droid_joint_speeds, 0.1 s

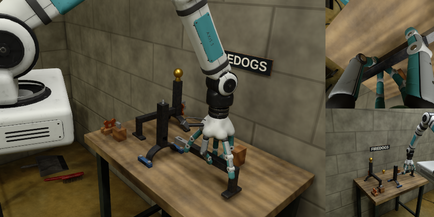R joints -3 49 102 0 29 -16, 585 30 95, 1 0 -100, 95 32 1, 20, tips 0 -18 146, 91 -30 144, 9 16 146, -10 16 146, -92 -30 144. Torso joints 791. Base. Camera 141 -630 582, 35 86 -38, 93 -36 3

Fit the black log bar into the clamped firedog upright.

[-0.12, -0.08, 0.28, -0.23, -0.24, 0.32, 0.96, 0.000, 0.000, 0.000, 0.000, 0.000, 0.000, 0.000, 0.000, 0.000, -0.013, -0.002, 0.010, 0.019, 0.008, 0.009, 0.000, 0.000, 0.000, 0.00]
